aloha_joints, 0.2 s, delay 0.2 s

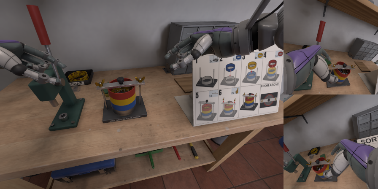R joints 141 83 -87 131 -89 45 -94, 466 -158 263, 14 81 -58, 98 -18 -1, 42, tips 15 8 124, 15 86 126, 6 43 74, -10 40 66. L joints 145 80 -92 131 89 -45 84, 467 140 256, 12 -77 -63, -99 -12 -4, 41, tips 15 -8 125, 15 -85 125, 6 -44 74, -10 -40 66. Torso joints 371. Base. Head -11 39. Camera 187 -17 382, 76 -15 -63, -20 -98 0
[2.525, 1.388, -1.598, 2.291, 1.547, -0.785, 1.463, 0.43, 0.015, -0.008, 0.125, 0.015, -0.085, 0.125, 0.006, -0.044, 0.074, -0.010, -0.040, 0.066, 2.457, 1.453, -1.515, 2.290, -1.556, 0.791, -1.643, 0.43, 0.015, 0.008, 0.124, 0.015, 0.086, 0.126, 0.006, 0.043, 0.074, -0.010, 0.040, 0.066, 0.371, 0.000, 0.000, 0.000, -0.198, 0.682]

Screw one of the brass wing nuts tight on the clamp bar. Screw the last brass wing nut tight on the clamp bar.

[2.513, 1.432, -1.590, 2.317, 1.531, -0.748, 1.544, 0.43, 0.015, -0.008, 0.125, 0.015, -0.086, 0.125, 0.006, -0.044, 0.073, -0.010, -0.040, 0.065, 2.455, 1.452, -1.516, 2.284, -1.546, 0.791, -1.652, 0.43, 0.016, 0.008, 0.125, 0.015, 0.086, 0.125, 0.006, 0.043, 0.074, -0.010, 0.040, 0.066, 0.371, 0.000, 0.000, 0.000, -0.196, 0.681]
